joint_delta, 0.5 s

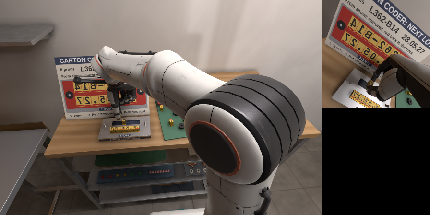R joints -34 9 99 -34 60 26, 551 304 84, -20 0 -98, 98 1 -20, 9, tips 30 37 178, 31 72 175, 9 62 105, -14 57 94, -31 56 87. Torso joints 381. Base. Camera 24 152 593, 73 -5 -68, -7 -100 0

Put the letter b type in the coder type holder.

R495525496486508505491t501513497i498488495m500499500r500500500l500500500 B500500500
